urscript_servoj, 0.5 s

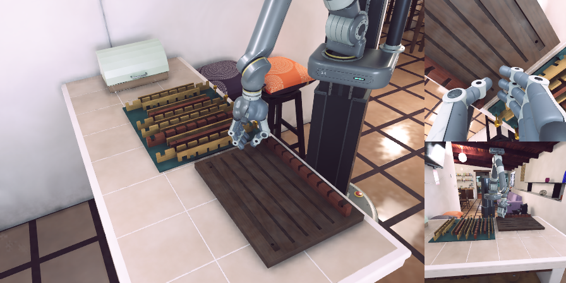R joints 23 31 2 119 -17 33 58, 495 -182 97, 1 -5 -100, 17 -98 6, 12, tips 0 -19 176, 30 17 178, 0 17 178, -30 17 178. Torso joints 863. Base. Camera 1379 244 794, -68 -45 -58, -51 86 -6
servoj([0.4012, 0.5451, 0.0381, 2.0760, -0.2919, 0.5790, 1.0126])
rq_move(234)
set_thumb([0.000, -0.019, 0.176])
set_index([0.030, 0.017, 0.178])
set_middle([0.000, 0.017, 0.178])
set_ring([-0.030, 0.017, 0.178])
set_torso([0.863])
set_base([0.000, 0.000, 0.0000])

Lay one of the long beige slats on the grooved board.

servoj([0.5010, 0.6081, -0.0487, 1.9491, -0.1965, 0.6620, 1.0782])
rq_move(233)
set_ring([-0.030, 0.018, 0.178])
set_base([0.000, 0.000, -0.0004])
